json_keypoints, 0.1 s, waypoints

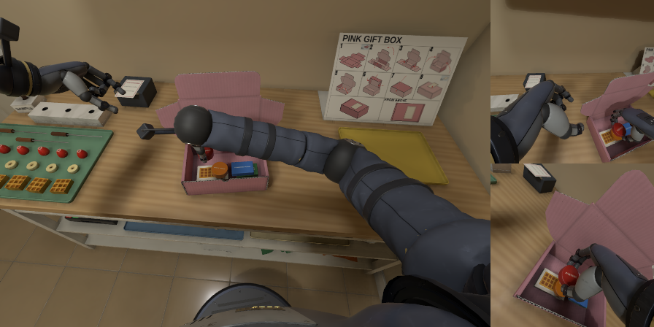R 523 49 128, 0 0 -100, 100 -7 0, 39, tips 16 18 124, 24 71 125, 6 72 125, -10 42 56, -22 42 51. L 577 231 283, -4 -65 -76, -100 6 1, 33, tips 15 -14 125, 15 -79 125, 6 -44 75, -10 -40 66, -22 -39 59. Base. Head -8 54. Camera 123 -9 601, 58 -8 -81, -14 -99 0
{"right": {"points": [523.5, 49.6, 247.9, 493.7, 51.1, 128.0, 552.3, 47.1, 127.8], "thumb": [15.9, 18.0, 124.3], "index": [24.3, 71.3, 125.4], "middle": [6.3, 72.0, 125.2], "ring": [-9.9, 42.1, 56.1], "little": [-21.5, 41.5, 51.0]}, "left": {"points": [582.5, 308.1, 374.6, 550.9, 232.2, 283.2, 603.6, 229.0, 282.9], "thumb": [15.0, -13.8, 124.6], "index": [15.0, -79.5, 125.3], "middle": [6.1, -43.9, 74.7], "ring": [-9.8, -40.4, 66.1], "little": [-21.6, -38.8, 59.3]}, "base": [0.0, 0.0, 0.000], "head": [-0.140, 0.944]}

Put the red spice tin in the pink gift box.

{"right": {"points": [524.7, 66.4, 247.9, 501.9, 68.3, 128.0, 546.2, 65.6, 127.8], "thumb": [16.9, 35.2, 120.9], "index": [23.0, 61.8, 123.4], "middle": [6.1, 63.4, 122.8], "ring": [-9.5, 41.0, 57.3], "little": [-21.1, 41.5, 51.0]}, "left": {"points": [582.8, 306.8, 375.0, 550.6, 231.3, 283.4, 603.9, 228.0, 283.1], "thumb": [15.1, -13.5, 124.4], "index": [15.0, -79.4, 125.4], "middle": [6.0, -43.9, 74.3], "ring": [-9.8, -40.4, 65.7], "little": [-21.5, -39.9, 58.1]}}
